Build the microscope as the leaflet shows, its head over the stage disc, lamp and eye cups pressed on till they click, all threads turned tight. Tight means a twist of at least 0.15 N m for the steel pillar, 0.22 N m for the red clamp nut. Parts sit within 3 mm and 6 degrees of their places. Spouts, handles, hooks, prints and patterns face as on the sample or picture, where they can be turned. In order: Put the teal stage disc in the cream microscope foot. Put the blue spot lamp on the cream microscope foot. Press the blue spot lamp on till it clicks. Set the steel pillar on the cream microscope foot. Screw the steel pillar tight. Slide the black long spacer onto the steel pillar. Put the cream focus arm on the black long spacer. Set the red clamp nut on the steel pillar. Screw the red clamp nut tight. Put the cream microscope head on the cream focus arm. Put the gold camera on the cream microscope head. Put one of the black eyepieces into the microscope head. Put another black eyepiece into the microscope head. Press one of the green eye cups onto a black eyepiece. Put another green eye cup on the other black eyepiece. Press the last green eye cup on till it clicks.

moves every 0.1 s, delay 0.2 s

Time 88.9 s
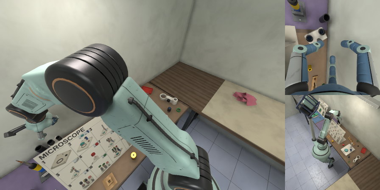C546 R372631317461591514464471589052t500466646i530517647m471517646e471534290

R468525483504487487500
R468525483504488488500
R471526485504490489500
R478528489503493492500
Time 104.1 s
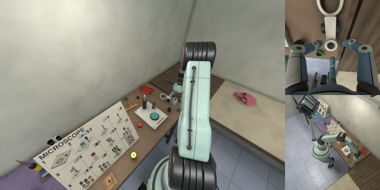C546 R568668405500600500592500540055t500464646i531518646m469518646e546548345

R500511500t500503501i498499501m502499501
R500505500t500503501i497499501m502499501
Rt500501500i497499500m502499500
Rt500512495i484491493m516491493
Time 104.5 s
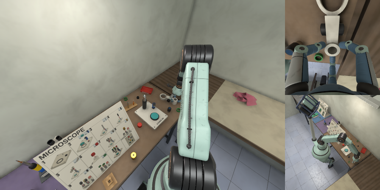C546 R568674404500600500591500540041t500471646i525514646m476514646e547551346

Rt500521490i473484484m527484485
Rt500523488i471483481m529483482
Rt500523489i472483482
Rm527484483
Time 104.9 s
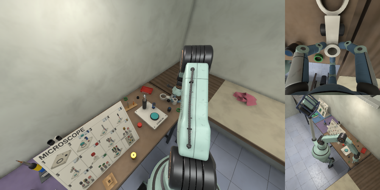C546 R568674404500600500591500540036t500473645i522513645m478513645e547551346

hold
R500498500
R500490500
R499481500500499499500
R496473499500495499500
